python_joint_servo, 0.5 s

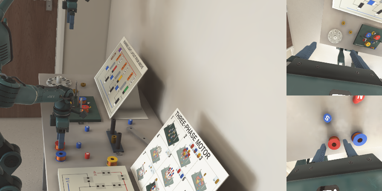R joints 95 76 -116 121 81 -71 47, 351 -329 33, -1 1 -100, -1 -100 -1, 56. L joints 142 54 -127 89 118 -99 28, 448 348 333, 0 0 -100, 0 -100 0, 110. Torso joints 345. Base. Camera 188 -1735 896, 30 86 -41, 95 -27 13
right.servo_j([1.655, 1.321, -2.017, 2.113, 1.410, -1.246, 0.820])
right.gripper.move(0.056)
left.servo_j([2.481, 0.944, -2.210, 1.562, 2.057, -1.722, 0.488])
left.gripper.move(0.110)
torso.move(0.345)
base.move(0.000, 0.000, 0.000)

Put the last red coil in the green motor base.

right.servo_j([1.641, 1.314, -2.023, 2.106, 1.398, -1.228, 0.823])
right.gripper.move(0.016)
left.servo_j([2.480, 0.944, -2.211, 1.562, 2.057, -1.721, 0.488])
